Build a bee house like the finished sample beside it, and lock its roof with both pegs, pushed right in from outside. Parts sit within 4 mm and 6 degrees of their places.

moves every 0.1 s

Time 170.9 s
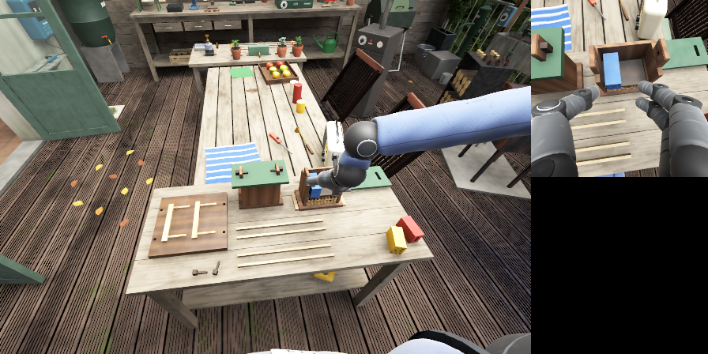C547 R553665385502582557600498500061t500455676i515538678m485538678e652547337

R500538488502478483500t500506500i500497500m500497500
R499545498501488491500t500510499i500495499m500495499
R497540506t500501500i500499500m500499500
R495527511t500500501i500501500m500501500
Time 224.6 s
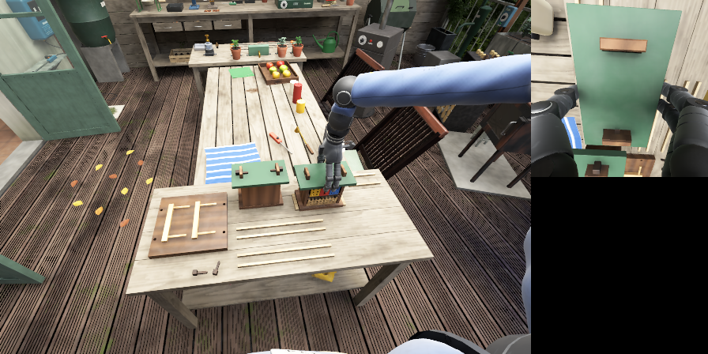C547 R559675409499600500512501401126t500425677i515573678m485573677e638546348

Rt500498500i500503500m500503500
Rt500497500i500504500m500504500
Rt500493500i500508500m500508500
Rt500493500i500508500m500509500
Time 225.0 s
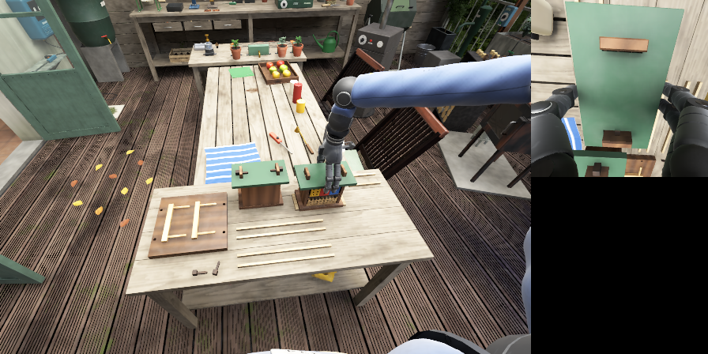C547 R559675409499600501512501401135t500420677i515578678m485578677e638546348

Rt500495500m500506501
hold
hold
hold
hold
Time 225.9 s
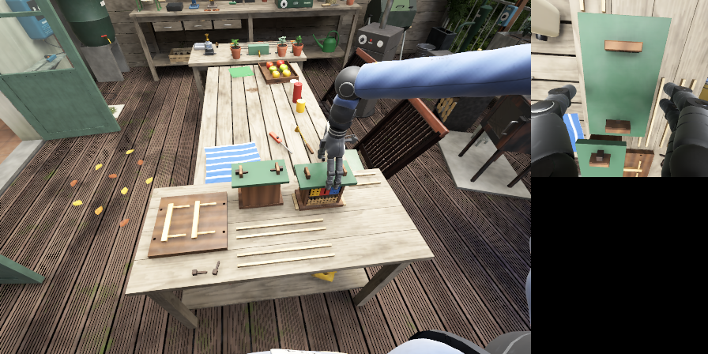C547 R559666409499600501512501401146t500415677i515584678m485584678e639541347

R500478498
hold
R499497500
hold
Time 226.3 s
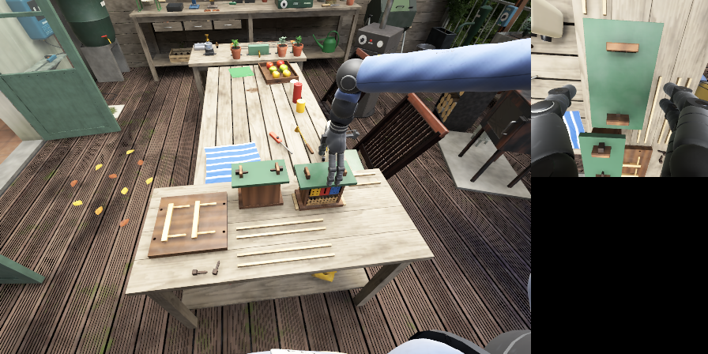C547 R559662409499600501512501401146t500415677i515584678m485584678e640539346

hold
R491496492505501500500t500509500i500491500m500492500
R480493484511502501500t500513500i500487500m500489500
R468491475516504502500i500488500m500489500
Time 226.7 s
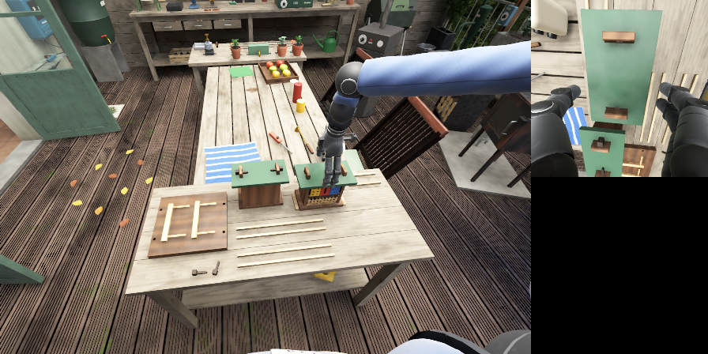C547 R554661406498599511510511401127t500425677i515574678m485575679e641539345

R458491469519505503500t500507499i500488500m500490499e504501497
R450492465517505504500i500488500m500490499
R447494463513505505500t500504500i500488500m500489500
R446497463507505506500t500506500i500488500m500488500
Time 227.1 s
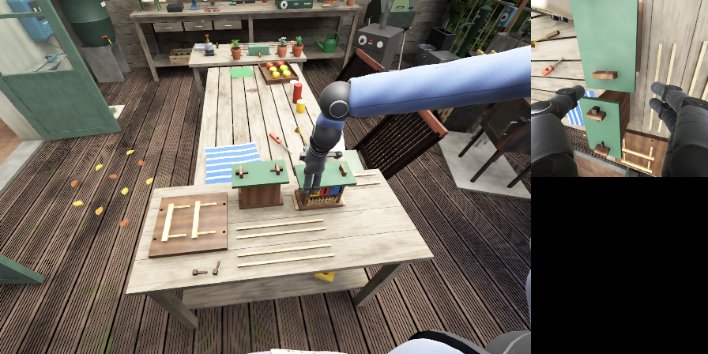C547 R534659392495594533500533406109t500430677i515560678m485563678e639540347

R446498463503504506500t500508500i500488500m500487500e471505521
R446498464500504506500t500509500i500488500m500488500e468503522
R446499464499504507500t500509500i500488500m500488500e465502522
R447499463499504507500t500509500i500488500m500488500
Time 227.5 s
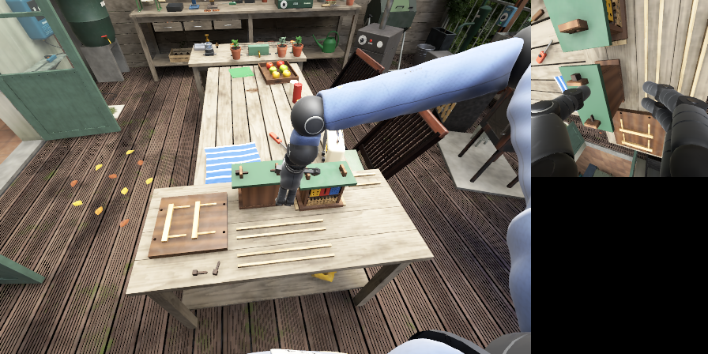C547 R512659378488593534491533406084t500441677i515546678m485548678e624541357

R447499463499504506500t500509500i500488500m500488500
R446502463498505506500t500509500i500488500m500488500e451507523
R446505464497505505500t500512500i500488500m500488500e447506522
R447509465496504503500t500512500i500488500m500488500
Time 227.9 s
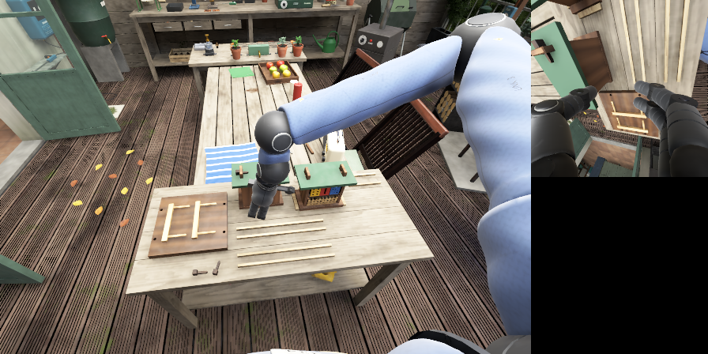C547 R490660363484593533482530406058t500453677i515532678m485534678e601542368

R447513465494504502500t500512500i500495500m500489500
R449520466493505500500t500512500i500495500m500495500
R451525467492505499500t500512500m500496500e436522513
R452528468492504497500t500508500i500499500m500499500e436523510
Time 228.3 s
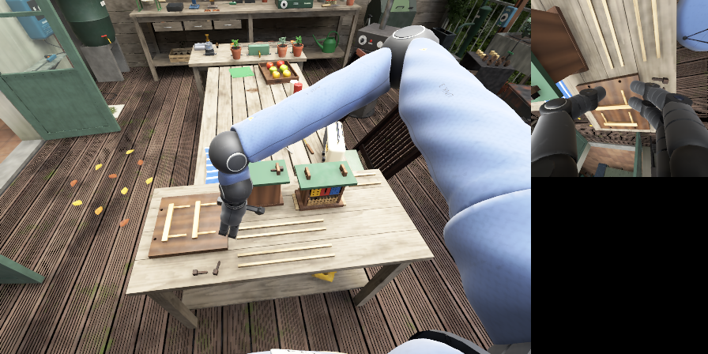C547 R469670349486596524476520405037t500467677i515526678m485526678e573549375

R453531469491504497500t500504499i500495499m500494499e440527504
R453532470490505496500t500503500i500499500m500499500e442530501
R454534470490505496500t500505499i500496499m500496499e445533498
R453530471491505496500t500513497i500492498m500492498
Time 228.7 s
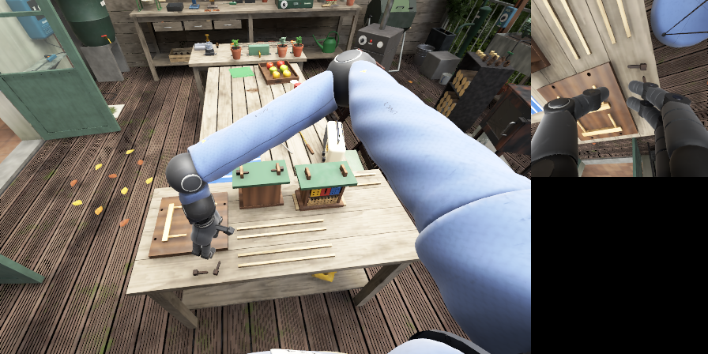C547 R451684337493599511470509405029t500472676i515523677m485523677e547560376

R454532470491504496500t500501500i500499500m500501500e445531491
R458531472492504496500t500499501i500504501m500504501e444513490
R465530477494504497500t500495502e453509490
R477526486496502498500i500504501e473512493
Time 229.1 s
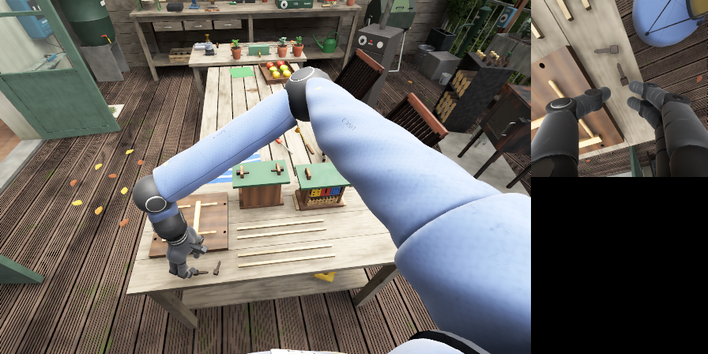C547 R435697326500600501465501406029t500474676i515525678m485525678e524568372

R490521493e491517496
R498512498
hold
hold
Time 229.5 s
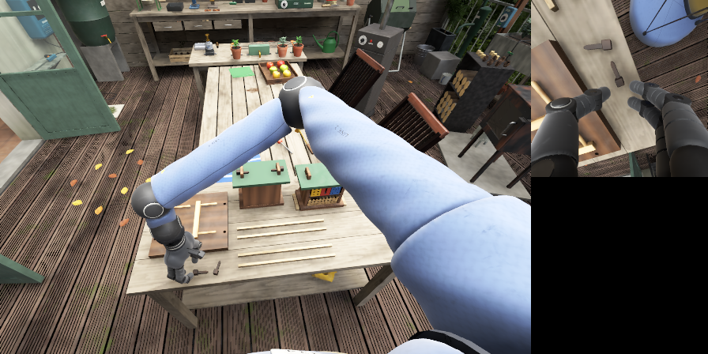C547 R433702325500600500465500406030t500473677i515525678m485525678e520572370

hold
hold
R499510499500499500500
R499520499
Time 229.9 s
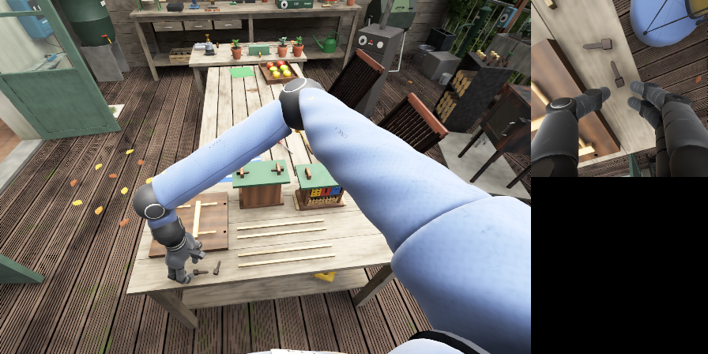C547 R434704325500600500466500406030t500473677i515525678m485525678e520573370

R499524499500499500500
R499520499
R500512499
hold
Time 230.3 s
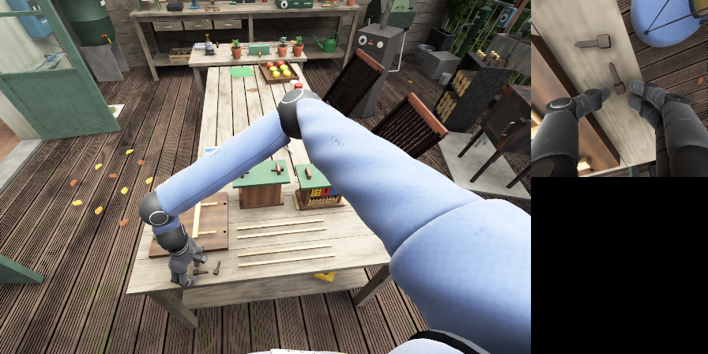C547 R433711325500600500466500406030t500473677i515525678m485525678e520579369

hold
R499501498
R499502499
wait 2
R500501499t500508500i500492500m500492500
R500500499t500512500i500488500m500488500
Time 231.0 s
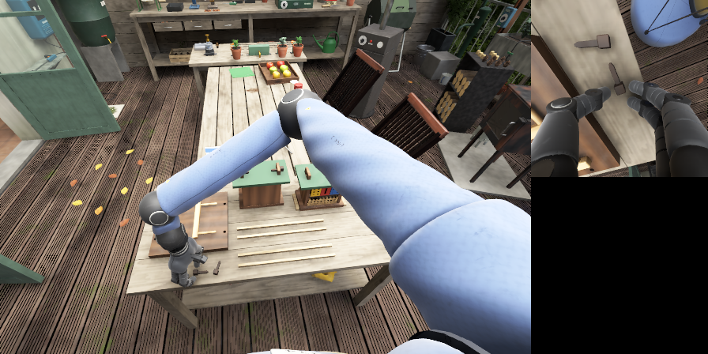C547 R433711326500600500466500406024t500476677i515523678m485523678e520579369

Rt500503500i500499500m500499500
R499500498t500506498i500495499m500495499
Rt500511496i500492497m500492497
Rt500515495i500488497m500488497
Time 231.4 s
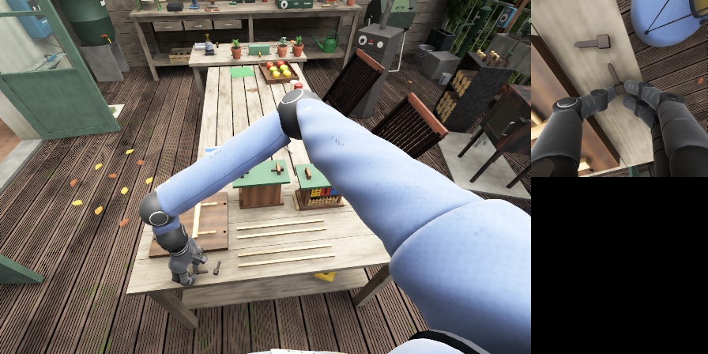C547 R433711325500600500466500406008t500485675i515516677m485514677e520579369

Rt500511496i500490497
Ri500489497
Rt500508497i500487496m500497499
hold
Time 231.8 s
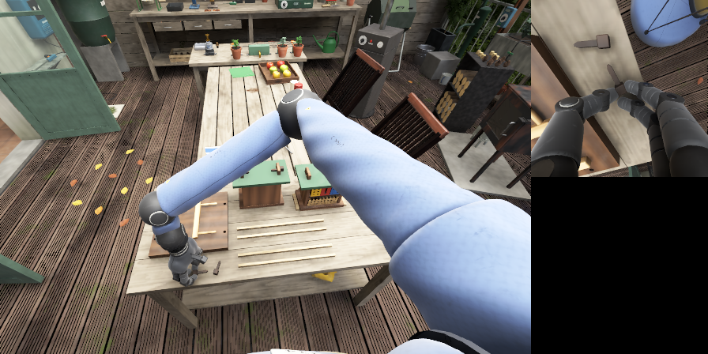C547 R433711325500600500466500406002t500487675i515517678m485507675e520579369

hold
hold
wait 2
R500487500
R502472501e505478505
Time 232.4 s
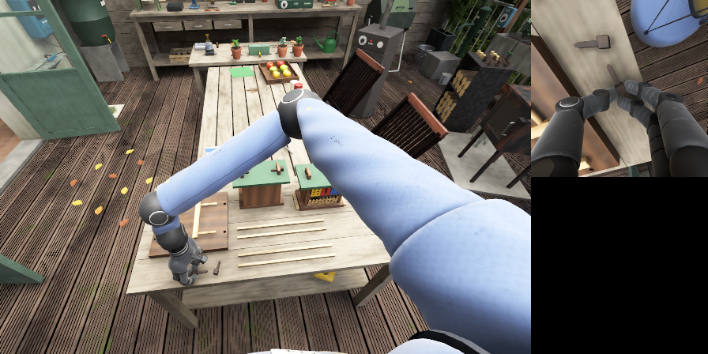C547 R433710325500600500466500406002t500487675i515517678m485506674e520578369

R509458507503500502500
R517452513505500503500
R525451520507500504500
R531452526508500505500
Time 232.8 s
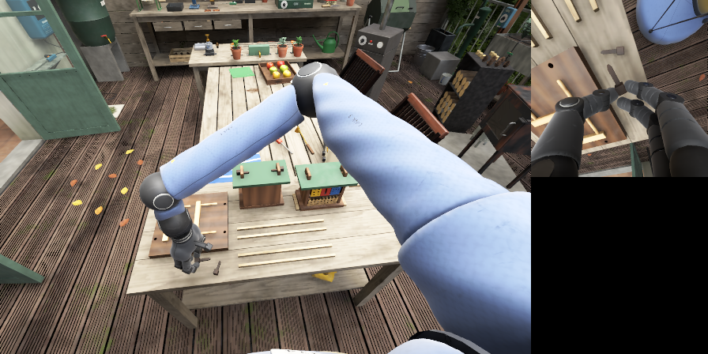C547 R440691331496600506466505406002t500487675i515517678m485506674e530564373

R534453529508500506500
R534452529509499506500i500486495m500499500e555461506
R534453528509499506500e553459502
R533453528509500506500
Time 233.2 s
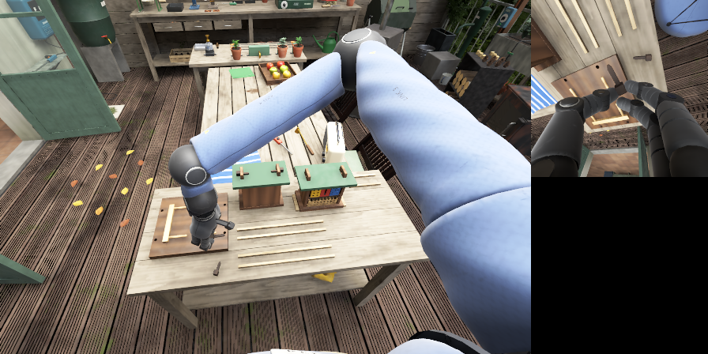C547 R454673343486597519466513407002t500487675i515516678m485506674e551548376

R535457529508500505500
R538458533507500504500
R541468536506500503500
R543475538504500501500e571485486
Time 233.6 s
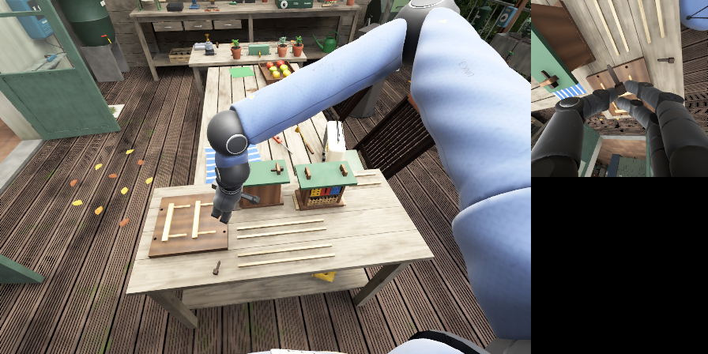C547 R469655358480594529465520408002t500487675i515516678m485505674e578535373

R545483540e567491483
R546489542501500498500e565495481
R547495543500500497500e560501480
R547497542499500497500e555502479
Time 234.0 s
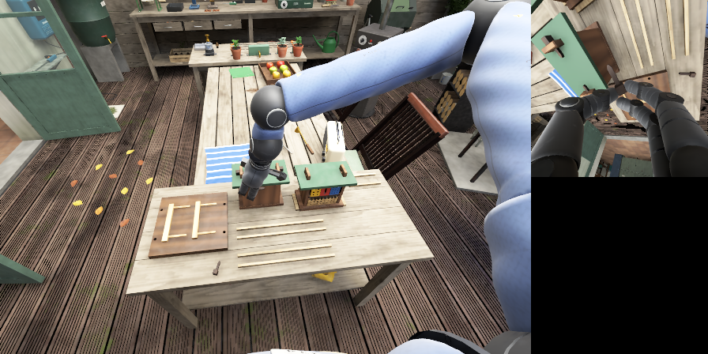C547 R488651375481594530466522409002t500487675i515516678m485505674e604532366

R547499543498500497500e549503479
R547500543497500497500e546505479
R546505543492499499500e543509479
R544512541487499502500e538514481
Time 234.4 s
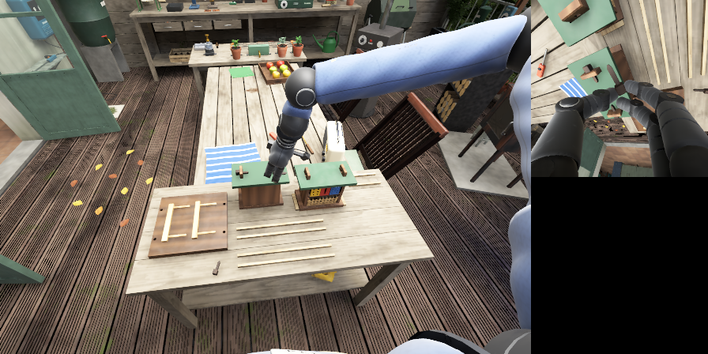C547 R508652393483596523467517407002t500487675i515516678m485505674e622534357

R539519536482498505500e528519486
R533523529481497506500
R523523518486498504500
R515518508494499502500t500508497i500485494
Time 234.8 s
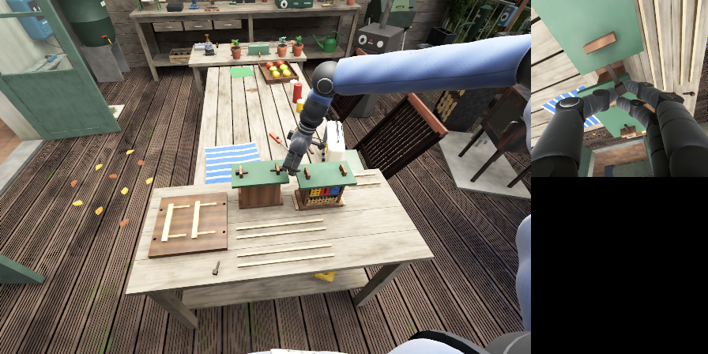C547 R522661405476597498470491405002t500487675i515516678m485505674e630541353

R506510500499500500500
hold
hold
hold
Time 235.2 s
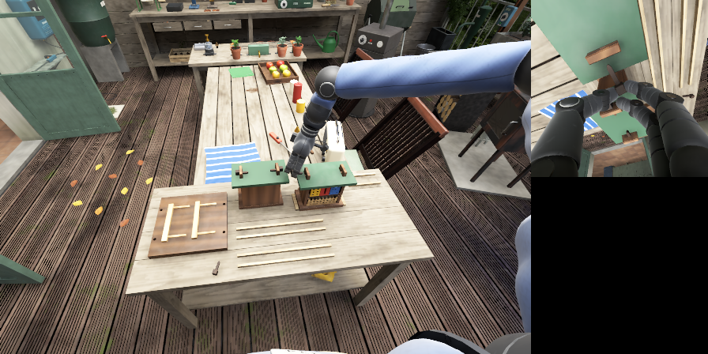C547 R524664406476597497470490405002t500487675i515516678m485505674e631543353

R499499500500500500500
hold
hold
hold
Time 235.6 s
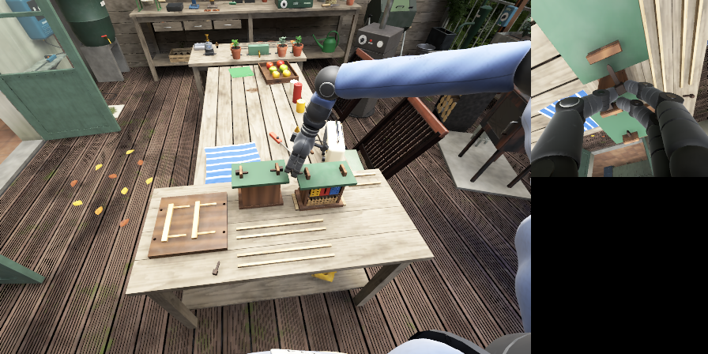C547 R524664406476597497470490405002t500487675i515516678m485505674e631543353

R501501500496504499500
R503504502493507499500
R504506503493506499500
R504505502496504499500
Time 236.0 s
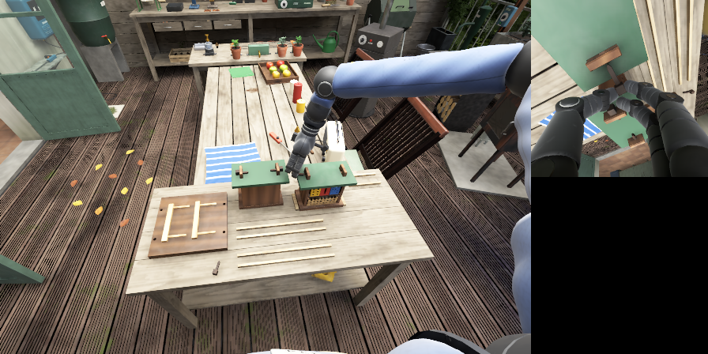C547 R526666407477597491463482409002t500487675i515516678m485505674e629544354

R502502500498502499500
R500499498
hold
hold
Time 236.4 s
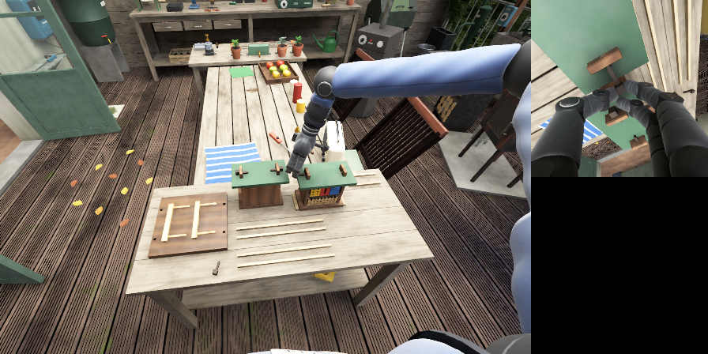C547 R526666407477597490462482409002t500487675i515516678m485505674e628545355

hold
R501499500
R503498500
R505498499500500499500
R505499499501500497500
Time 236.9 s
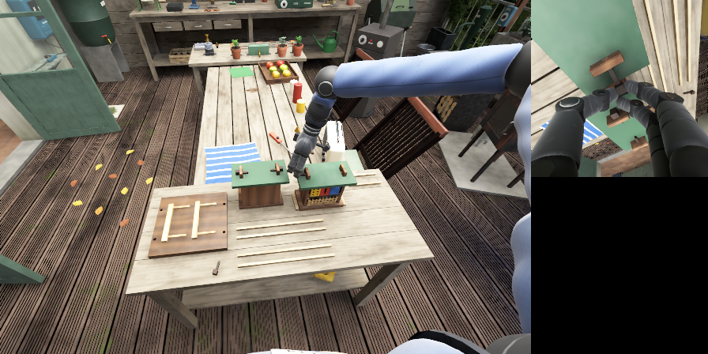C547 R528666407478597490462482409002t500487675i515516678m485505674e629544354

R505501500501500494500
R504501500501500493500
R502500500501500495500
hold
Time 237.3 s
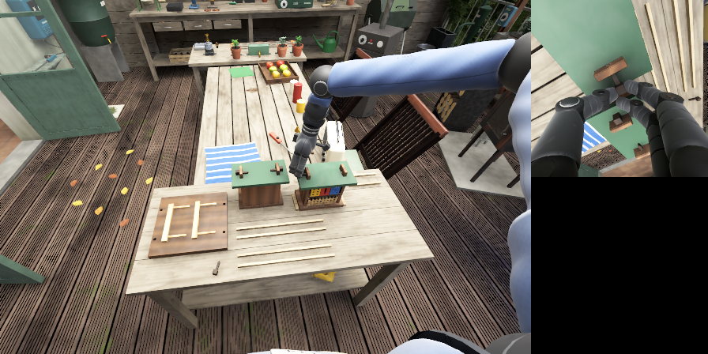C547 R530667408485598491461486409002t500487675i515516678m485505674e626543356

R500499498500500499500
hold
hold
Rt500507498
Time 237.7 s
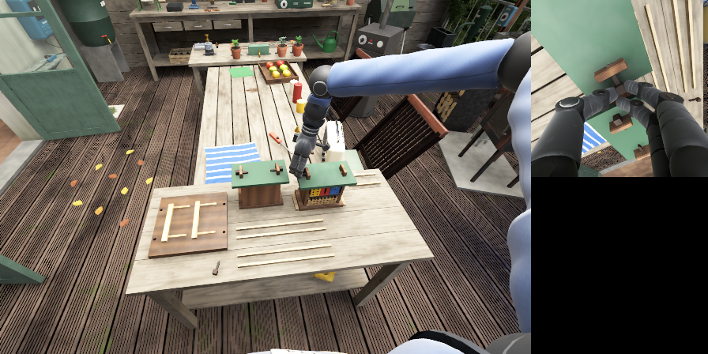C547 R530667407486599491461486409002t500487675i515516678m485505674e625543356

hold
hold
Rt500504498i500493497
Rt500500499i500501500
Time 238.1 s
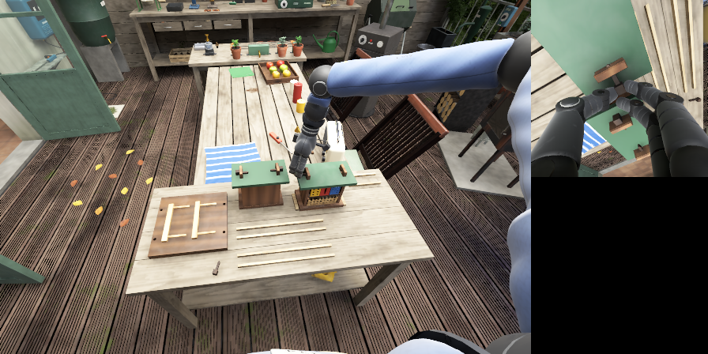C547 R530667407486599491461486409003t500486676i515516678m485505674e625543356

Rt500499499i500502500m500502500
Rt500498500i500503500m500503500
Rt500496500i500503500m500505500
Rt500491501i500507500m500512502
